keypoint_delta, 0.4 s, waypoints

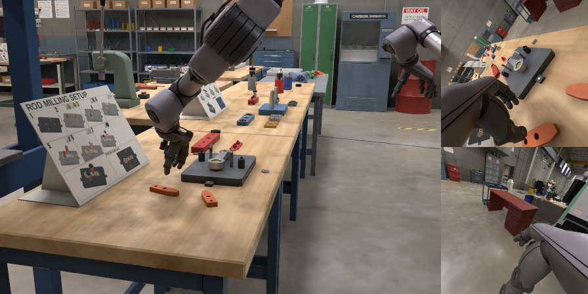R 639 199 1492, -3 94 34, 96 -7 26, 96, tips 15 -12 123, 26 105 124, 5 106 125, -16 106 122, -40 102 103. L -134 370 1201, -24 96 14, -39 4 -92, 43, tips 15 -18 125, 23 -75 126, 5 -76 125, -11 -40 66, -27 -38 59. Base. Camera 440, 0 25 97, 100 0 0

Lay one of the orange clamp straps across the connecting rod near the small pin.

R500500500t500500500i500500500m500500500r500500500l500500500 L479528474496499510510503492t500500500i500500500m500500500r500500500l500500500 B500500500
